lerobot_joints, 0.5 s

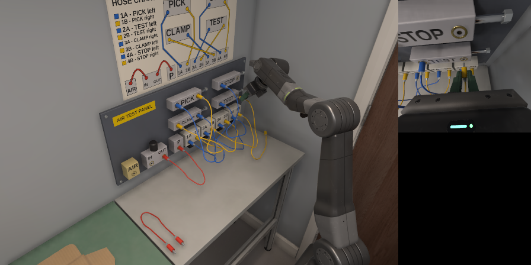R joints 24 31 48 16 66 -27, 673 -281 234, 62 0 -79, 0 -100 0, 13. Torso joints 219. Base. Camera 33 640 804, 58 -58 -57, -70 -71 0
{"j1.pos": 24.1, "j2.pos": 31.3, "j3.pos": 48.3, "j4.pos": 16.1, "j5.pos": 65.6, "j6.pos": -26.5, "grip.pos": 11, "t1.pos": 218.9, "forward.pos": 0.0, "left.pos": 0.0, "turn_left.pos": 0.0}

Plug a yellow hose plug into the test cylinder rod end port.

{"j1.pos": 24.1, "j2.pos": 31.4, "j3.pos": 48.2, "j4.pos": 16.0, "j5.pos": 65.5, "j6.pos": -26.4, "grip.pos": 0, "t1.pos": 218.9, "forward.pos": -0.1, "left.pos": 0.0, "turn_left.pos": 0.0}
